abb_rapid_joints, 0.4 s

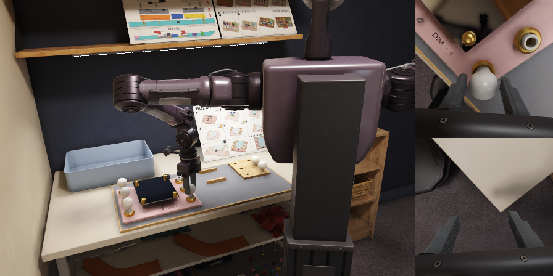R joints 102 46 -117 104 -70 4 65, 462 -218 921, 0 0 -100, 99 -14 0, 69. L joints 75 110 -109 130 -60 -16 1, 218 411 857, 0 0 -100, 97 -24 0, 46. Torso joints 763. Base. Camera -868 169 1459, 93 14 -34, 14 -99 -4
T_ROB_R: MoveAbsJ [101.9,45.9,-116.8,104.5,-70.3,3.6,65.4], vmax, fine, tool0;
T_ROB_R: g_MoveTo 69.2;
T_ROB_L: MoveAbsJ [74.8,110.2,-108.7,130.1,-60.2,-16.4,0.6], vmax, fine, tool0;
T_ROB_L: g_MoveTo 45.9;
Set_torso [762.5];
Set_base [0.0,0.0,0.0];

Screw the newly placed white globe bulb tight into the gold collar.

T_ROB_R: MoveAbsJ [102.0,46.0,-116.8,104.5,-70.4,3.7,65.4], vmax, fine, tool0;
T_ROB_L: MoveAbsJ [78.7,110.8,-111.5,130.0,-61.8,-16.6,55.1], vmax, fine, tool0;
